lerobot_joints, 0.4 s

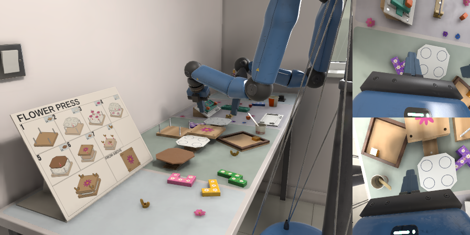R joints -30 -2 107 27 -96 111, 349 60 83, -12 46 -88, 97 25 1, 0. L joints -3 7 97 27 -94 113, 503 91 81, 12 -46 -88, -97 -26 0, 0. Torso joints 749. Base. Camera -347 1221 443, 64 -71 -27, -75 -67 -2
{"right_j1.pos": -30.4, "right_j2.pos": -1.7, "right_j3.pos": 107.5, "right_j4.pos": 27.1, "right_j5.pos": -96.4, "right_j6.pos": 111.0, "right_grip.pos": 0, "left_j1.pos": -3.4, "left_j2.pos": 6.9, "left_j3.pos": 97.1, "left_j4.pos": 26.6, "left_j5.pos": -94.2, "left_j6.pos": 112.8, "left_grip.pos": 0, "t1.pos": 749.1, "forward.pos": 0.0, "left.pos": 0.0, "turn_left.pos": 0.0}

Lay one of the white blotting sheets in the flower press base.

{"right_j1.pos": -30.3, "right_j2.pos": -1.5, "right_j3.pos": 105.0, "right_j4.pos": 27.1, "right_j5.pos": -94.5, "right_j6.pos": 109.9, "right_grip.pos": 0, "left_j1.pos": -3.3, "left_j2.pos": 6.5, "left_j3.pos": 95.5, "left_j4.pos": 26.7, "left_j5.pos": -92.6, "left_j6.pos": 111.4, "left_grip.pos": 0, "t1.pos": 749.1, "forward.pos": 0.1, "left.pos": 0.1, "turn_left.pos": 0.0}
